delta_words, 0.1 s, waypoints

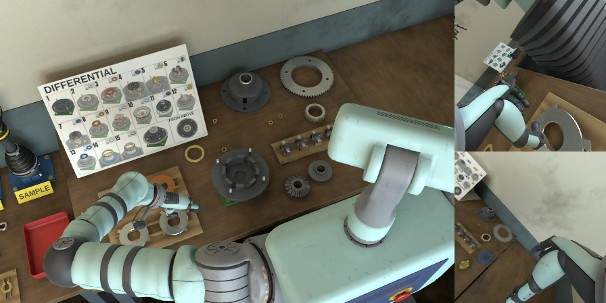R 533 737 705, 0 100 -1, -37 1 93, 61, tips 13 -11 103, 13 89 104, 5 37 63. L -136 1140 495, 9 100 2, -98 9 -16, 18, tips 14 -18 90, 14 -61 91, 5 -36 62. Base. Camera 1180, -1 85 52, 100 1 0

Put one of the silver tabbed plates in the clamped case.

R right 0 tipaway 0 close 1t500500500i501500500m500500500 L left 2 down 15 near 3 open 1t500500500i500500500m500500500 B500499500
